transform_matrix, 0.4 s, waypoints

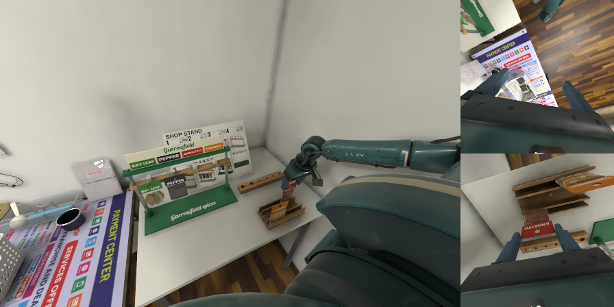R 324 -515 127, 17 -3 -99, 19 98 0, 68. L 336 318 553, 0 0 -100, -68 73 1, 110. Base. Head -35 35. Camera 101 -50 604, 67 -46 -58, -57 -82 0
right matrix: -0.968 0.190 0.166 0.324 0.187 0.982 -0.034 -0.515 -0.170 -0.001 -0.985 0.127; gripper: 0.068
left matrix: -0.729 -0.684 -0.005 0.336 -0.684 0.729 0.005 0.318 0.000 0.007 -1.000 0.553; gripper: 0.110
base: 0.000 0.000 0.000
head: -0.607 0.619

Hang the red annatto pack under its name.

right matrix: -0.968 0.190 0.165 0.325 0.187 0.982 -0.034 -0.513 -0.169 -0.002 -0.986 0.180; gripper: 0.066
left matrix: -0.729 -0.684 -0.005 0.337 -0.684 0.729 0.005 0.318 0.000 0.007 -1.000 0.553
head: -0.604 0.618
